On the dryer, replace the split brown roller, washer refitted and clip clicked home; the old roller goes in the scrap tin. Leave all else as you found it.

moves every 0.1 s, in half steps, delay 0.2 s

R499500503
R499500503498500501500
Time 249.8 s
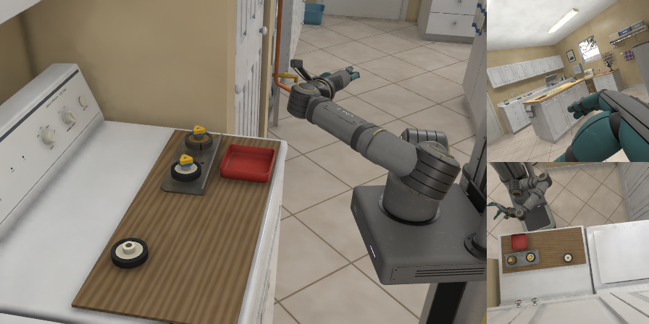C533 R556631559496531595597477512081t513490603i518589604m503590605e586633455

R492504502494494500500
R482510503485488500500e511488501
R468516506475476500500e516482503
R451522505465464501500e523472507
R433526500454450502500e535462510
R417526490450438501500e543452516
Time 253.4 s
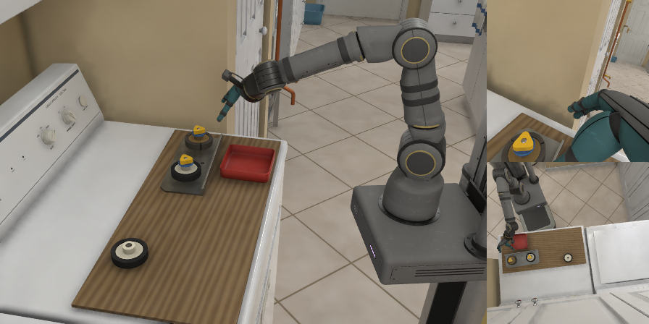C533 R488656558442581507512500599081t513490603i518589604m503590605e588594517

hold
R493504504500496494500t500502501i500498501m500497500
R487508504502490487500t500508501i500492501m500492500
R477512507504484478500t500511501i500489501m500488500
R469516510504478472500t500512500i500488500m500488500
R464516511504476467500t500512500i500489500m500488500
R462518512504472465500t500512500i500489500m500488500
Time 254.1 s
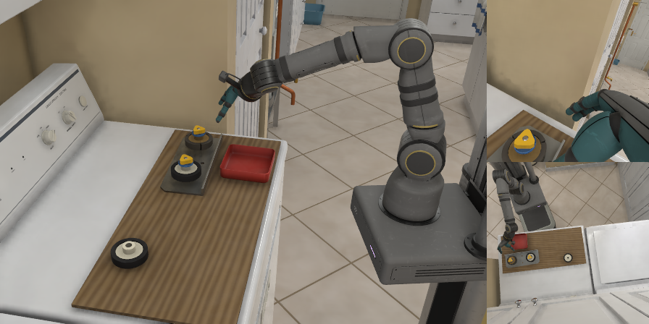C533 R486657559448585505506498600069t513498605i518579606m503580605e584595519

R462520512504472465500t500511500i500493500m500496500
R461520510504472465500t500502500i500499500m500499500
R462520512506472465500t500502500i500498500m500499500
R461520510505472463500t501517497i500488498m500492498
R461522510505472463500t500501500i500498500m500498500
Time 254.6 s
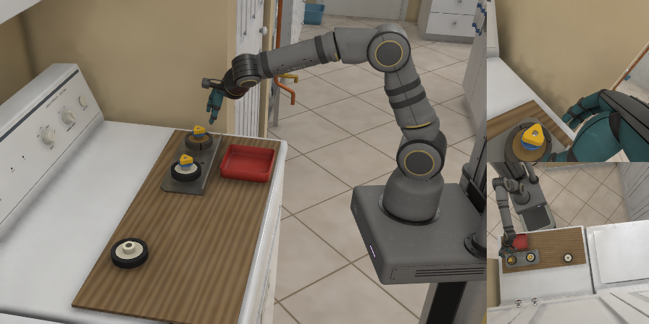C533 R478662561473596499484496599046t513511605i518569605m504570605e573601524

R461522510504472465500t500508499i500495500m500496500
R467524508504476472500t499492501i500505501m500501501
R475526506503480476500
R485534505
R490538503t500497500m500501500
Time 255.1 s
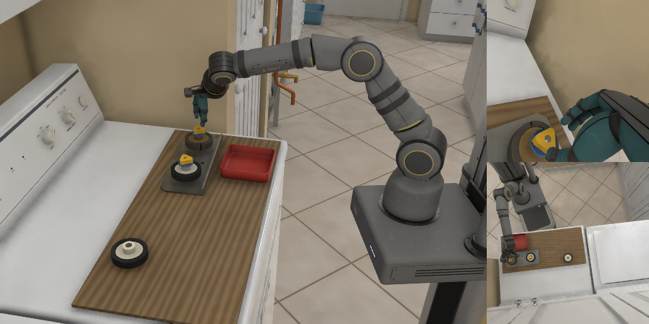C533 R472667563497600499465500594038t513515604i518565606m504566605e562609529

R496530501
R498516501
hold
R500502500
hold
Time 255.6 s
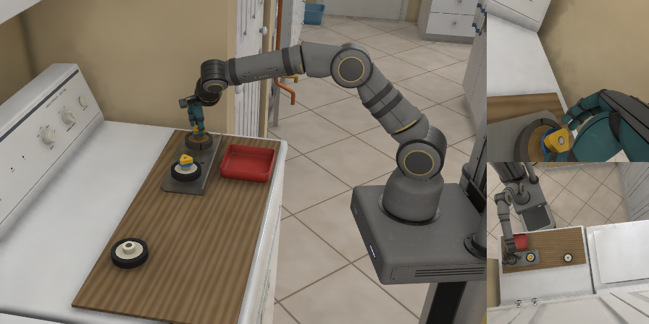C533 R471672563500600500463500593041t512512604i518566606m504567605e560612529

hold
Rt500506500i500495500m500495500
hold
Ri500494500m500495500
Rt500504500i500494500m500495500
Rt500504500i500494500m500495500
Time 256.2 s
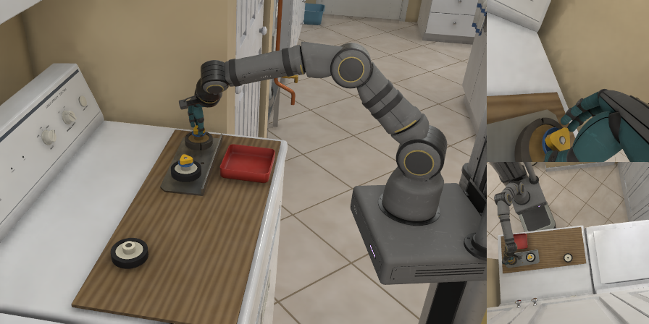C533 R471672563500600500463500593033t512517604i518562606m504563605e560612529

Rt500504500i500494500m500495500
Rt500504500i500494500m500495500
Rt500499500i500499500m500495500
Rt501507498i500494498m500498499
Rt501516496i499489496m500496498
Rt502520494i499487495m500495497
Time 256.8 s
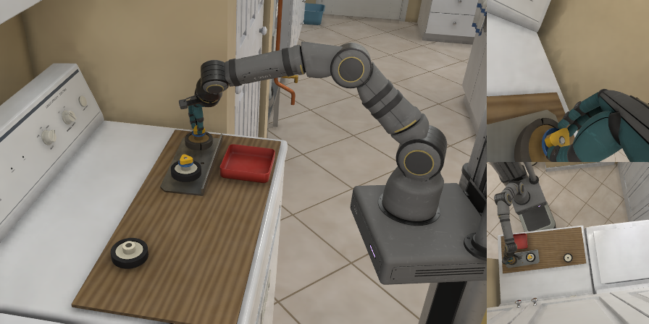C533 R470672563500600500463500593023t513520604i518555606m503556606e560612529

Rt502518495i499488496
R501498502500494500500t502519494i499487496m500493498
R501498502500486500500t503521493i499486495m501492497
R500498500500476500500
R500498500500466500500
R500498500500460500500t501521493
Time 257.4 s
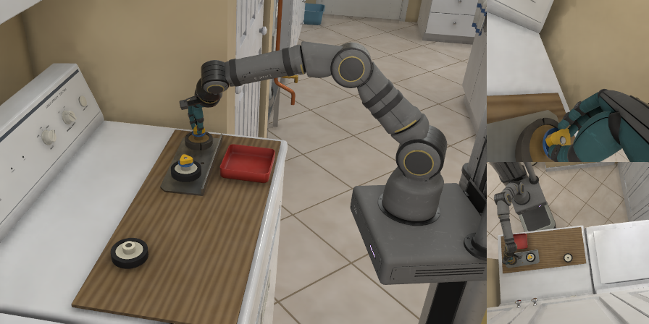C533 R470672563500600500459500591020t513522604i517553605m503556605e561611530

R499498498500458500500
R499496498500458500500
R500498500500464500500
R500496500500472500500
hold
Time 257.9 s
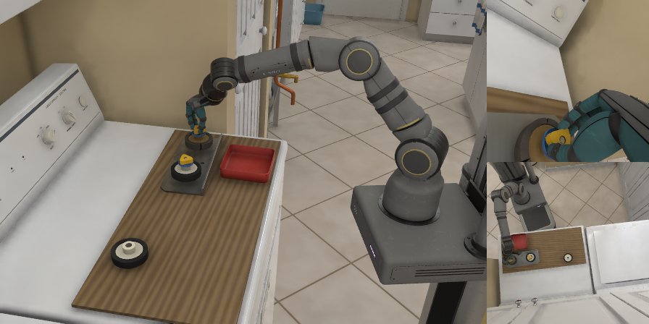C533 R471672563500600500433500575020t514522604i517553605m503556605e566608533

hold
R500500500
hold
hold
R500480500t499520493
R501462497
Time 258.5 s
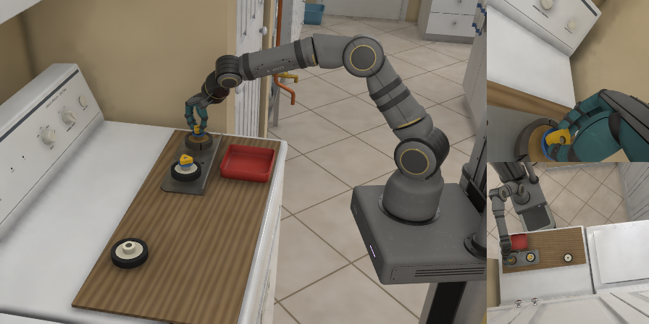C533 R470672563500600500428500570020t514522604i517553605m503556605e567607534

R505454482e511486482
R511458461
R518470425
R528484397500502500500
R533494377
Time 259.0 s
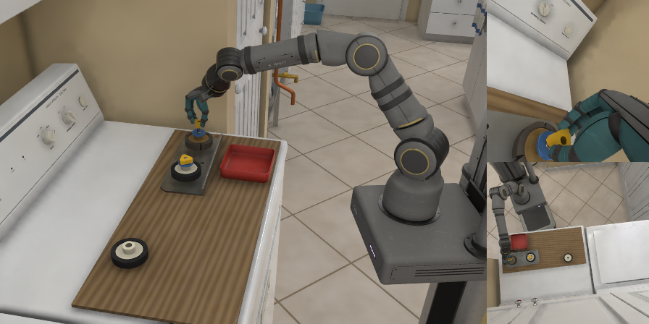C533 R472665559500600500428500570020t511522604i517553605m503557605e569604530

R536498367500504500500
R537500365
R537500365
R537500365499502498500t503521493i500488496
R537500365499502498500
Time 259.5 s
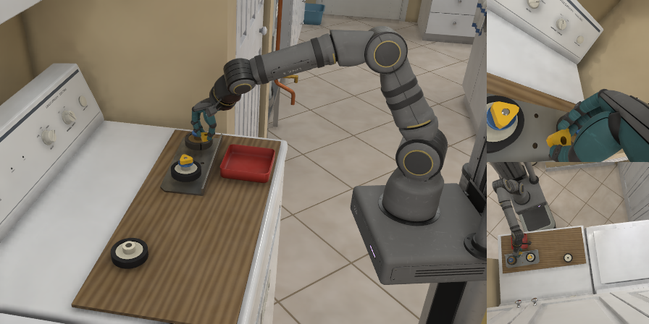C533 R478664533499600500430499571020t511522604i517553605m503557605e576599520

R537502365499504498500
R535508370
R530530388
R524554415
R515576447
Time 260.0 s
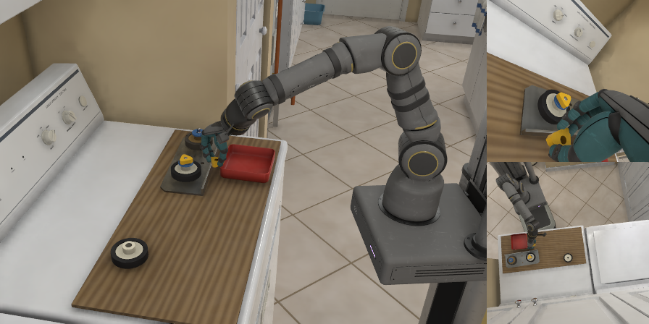C533 R486664506500600500431500572019t512523604i519552605m504557605e577598514

R507586475
R501580491
R499568498
R500552500
R501538502
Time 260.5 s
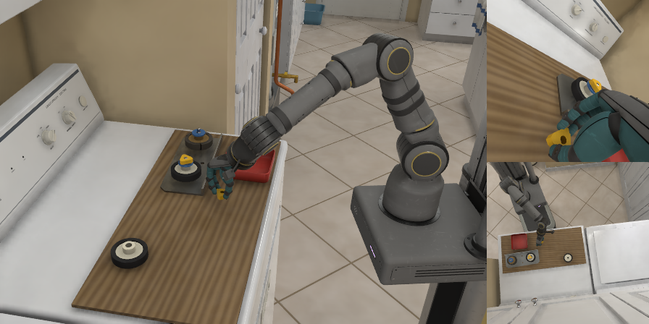C533 R488680497500600500431500573019t512523604i519552605m504557605e571601512

R501522502
hold
R501504502t504520493m500491497
hold
hold
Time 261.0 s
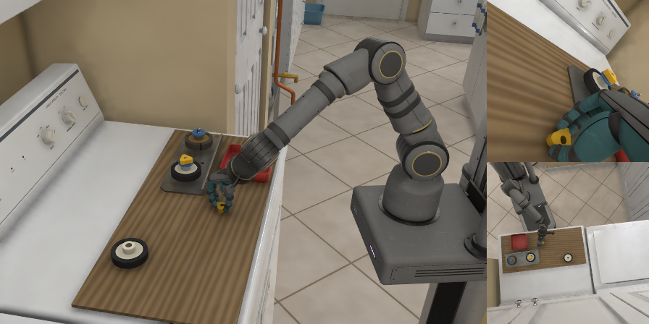C533 R488686496500600500431500573019t512523604i519552605m504557605e569602512

hold
hold
hold
R499498503
Rt500520494i498488496
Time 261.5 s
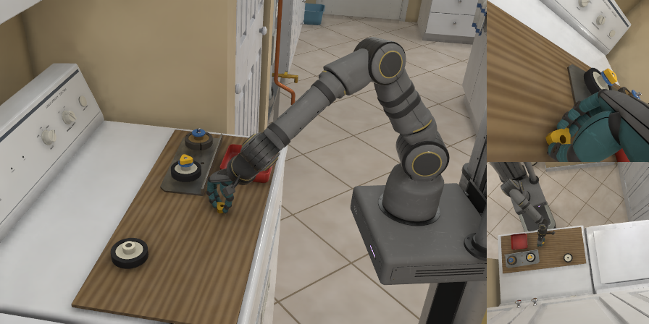C533 R488686496500600500431500573019t514523604i519553605m503556605e570602512

hold
hold
Rt500510497i500494498m501495498
Rt501500500i501500500m500499500
R498498501t501499500i501501500m500501500
R498494501t501499500i500502500m500502500
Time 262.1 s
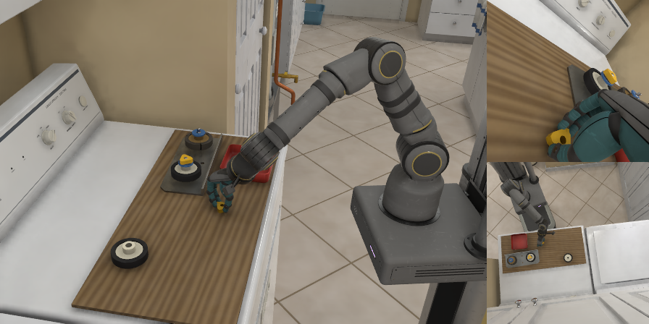C533 R488686497500600500431500573021t513522604i518553605m503557605e570602512

R501474502t500499500i500502500m500503500
R501452502t500498500i500503500m500503500
R501430502t500492500i500511500m500509500
R497420505t499491500i499512500m501509500
R496420520i499509500m501506500
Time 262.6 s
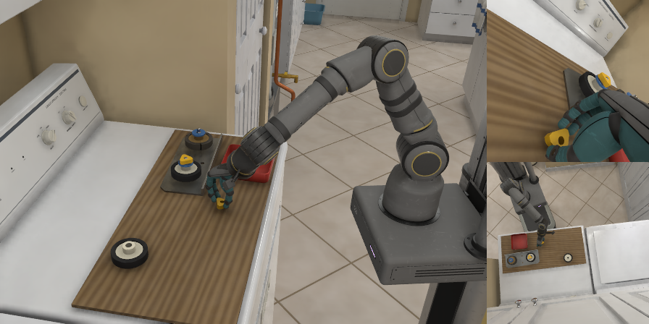C533 R488680497500600500431500573029t514518604i519558605m502562605e572600512

R494426535501502502500
R495444545498512507500
R496462547497522516500
R497476551496532522500
R497486558495538525500
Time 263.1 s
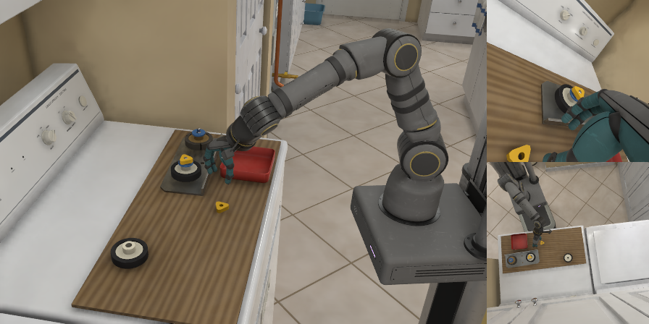C533 R487666503497600499435498576044t513511604i518567605m503568605e578597513

R496492566494540527500
R494496573494540527500
R493498580494540529500
R492500582496540528500
R493502584496542526500
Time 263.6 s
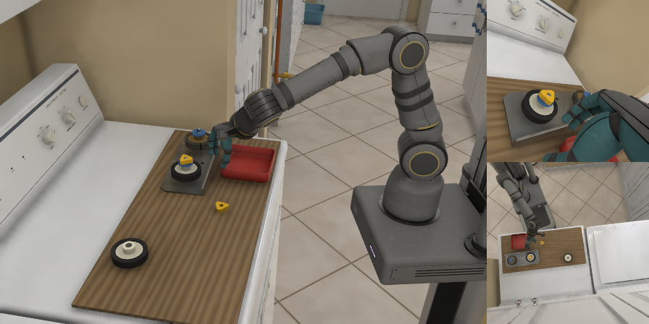C533 R486664516477597499459492591044t513511604i518567605m503568605e581596514

R493502584494542527500
R493502584494542527500
R493502584494540529500
R492504582496540528500
R492504582496540528500
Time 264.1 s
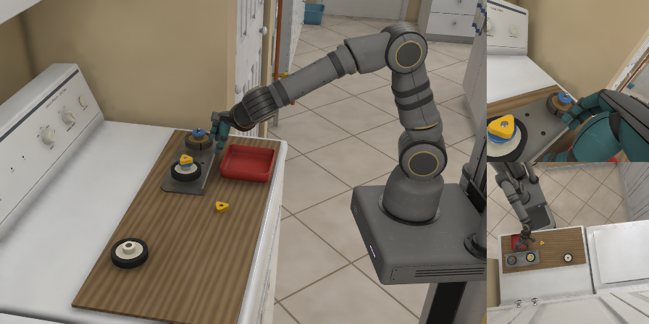C533 R484664534459591504490491599044t513511604i518567605m503568605e581596516

R490504583496540526500
R490502583494540527500
R492502580494540527500
R492502574496538526500
R494502563498530521500
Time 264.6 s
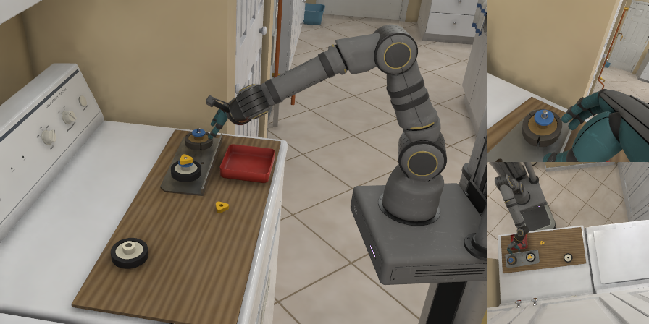C533 R482665551445582515520496598044t513511604i518567605m503568605e577598518

R495502545498522515500
R498500528
R498500513499506504500
R499500504
hold
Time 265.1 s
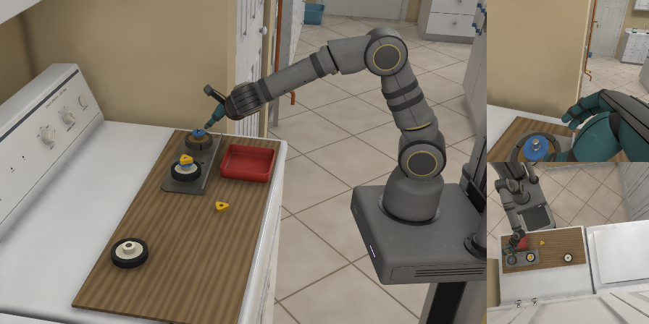C533 R481665560439576523535500594044t513511604i518567605m503568605e574600520

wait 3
Rt500499500i500501500
Rt500495501i499507501m500491496
Rt500487501i497514501m501476482
Rt500482500i496518499m501471466
Rt500484498i496514497m501479464
Rt500490498i498508498m500493477
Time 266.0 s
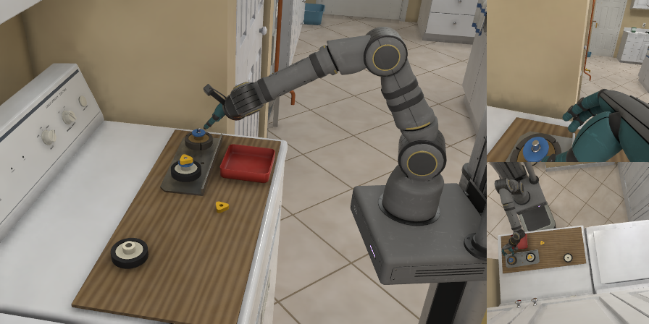C533 R481665560439576523535500594049t513503606i516578607m504551595e574600520

Ri499503499m501498491
Rm501500495
hold
R492508502t500505501i499495501
R483520505t500511501i499489501
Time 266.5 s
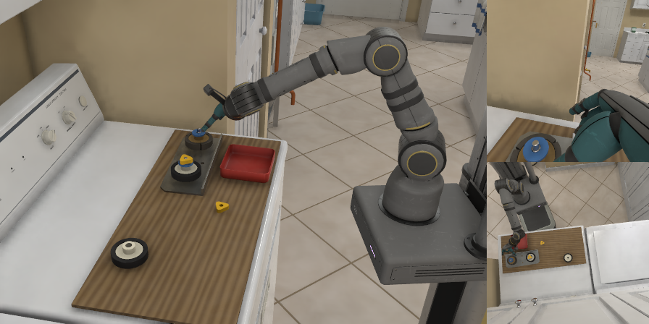C533 R481665560439576523535500594060t513490603i513589604m505537564e574600520

R474532510t500513501i500489501
R466540513t500512500i500488500
R464542513t500505500i500499500
R466542513t500511500i500488500m500499499
R474534510t500503500i500498500m500499500
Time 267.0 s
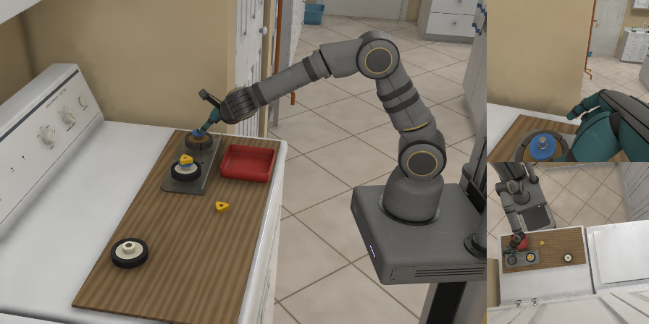C533 R476670562439576523535500594039t513504605i513574605m506537562e567604521

R483520505t500503500i500496500
R492508502t500513499i501487499m500500499
Rt499500500i500499500m500500501
Rt500498500
Rm500500501
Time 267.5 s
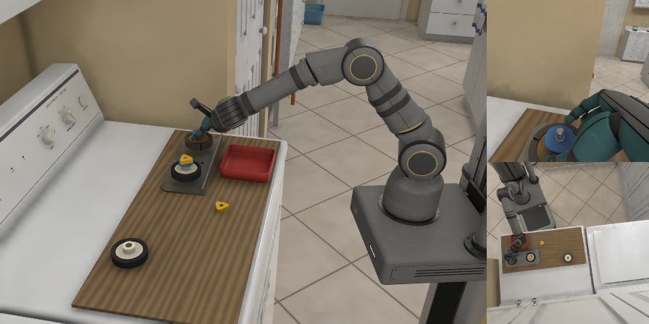C533 R472675563439576523535500594024t513514605i513564605m506536562e563607522

hold
Rt500505500i500495500
Ri500495500
Ri500495500
Rt500505500i500495500
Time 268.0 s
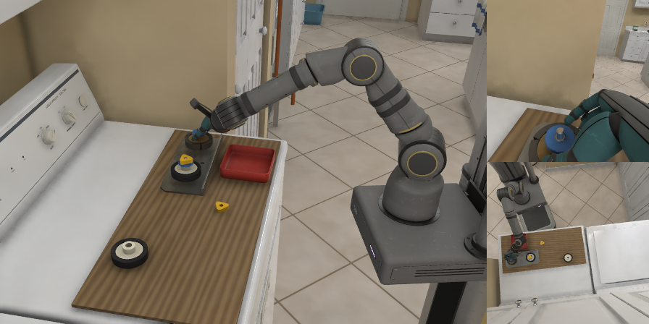C533 R472675563439576523535500594026t513513605i513565606m506536563e563607522

Rt500504500i500495500
Rt500504500i500494500
Rt500500499i500494500
Rt500504499i500496499m500500499
Rt501508498i501494498m500500497
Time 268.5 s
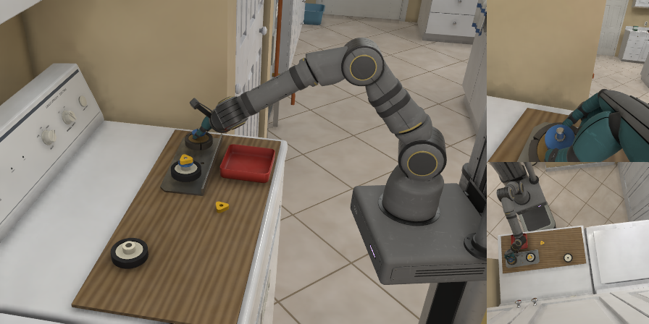C533 R472675563439576523535500594019t513516605i513560606m506536563e563607522

hold
R500490500t501509499i501493499m500500497
R500472500t500508499m500500497
R500456500t500507499
R501446496m500500497
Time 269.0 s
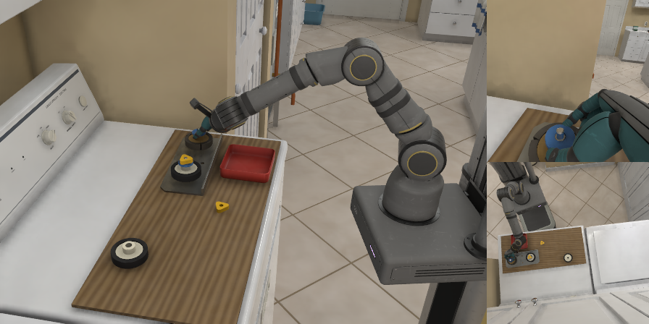C533 R472675563439576523535500594018t513518604i513560605m506536559e564606522

R507448481500496500500
R517456461500490500500
R528470435500482500500m500501498
R538482408500476500500
R544494392500472500500
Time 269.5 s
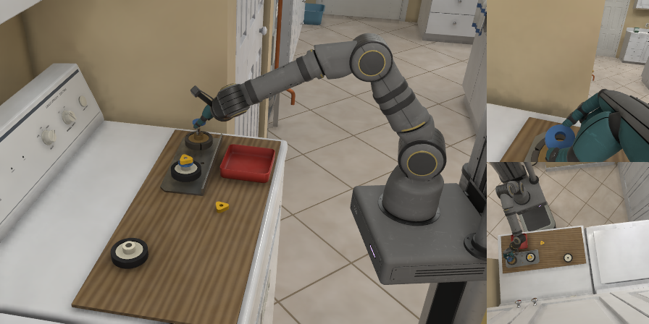C533 R474665559438576521532500595018t513518604i513560606m506536556e570602520

R549498382499470498500
R548500380499470498500
R550500379499470498500
R548500380500470500500
R550500379500470500500
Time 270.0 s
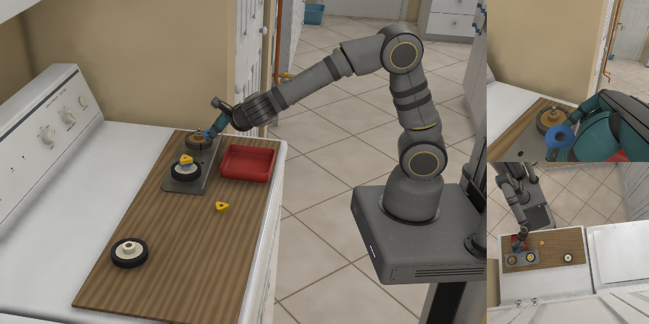C533 R483663536435576508512500599018t513518604i513560606m506537554e583595514

R549506382499470498500
R546516385497470499500
R541534397499476498500
R534556414
R526566435
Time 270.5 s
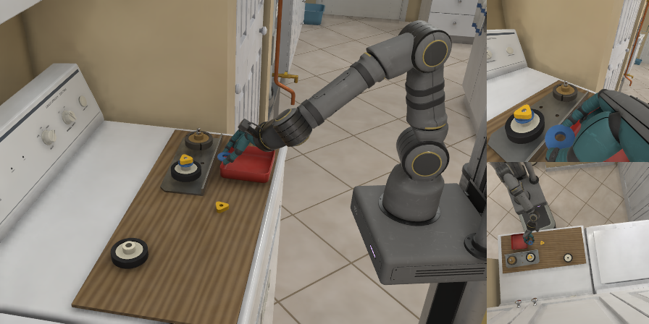C533 R493665511435576494491500600018t513518604i513560606m506537554e592593510

R517564455
R510548472498498501500
R506528486
hold
hold
